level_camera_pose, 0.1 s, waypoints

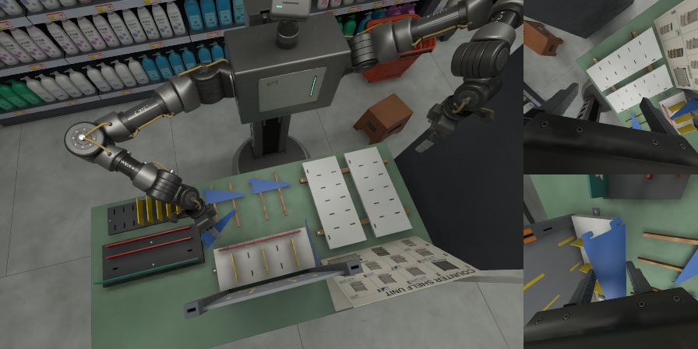R -176 963 158, 35 87 -35, -39 48 79, 54. L 516 731 417, 0 100 0, -52 0 -85, 110. Base. Camera 1109, -1 93 36, 100 1 0
R456741289535587465461548579054 L629683354500600500448500415110 B500500500

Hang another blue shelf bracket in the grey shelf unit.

R456741286550578462461559571044 L629683354500600500447500415110
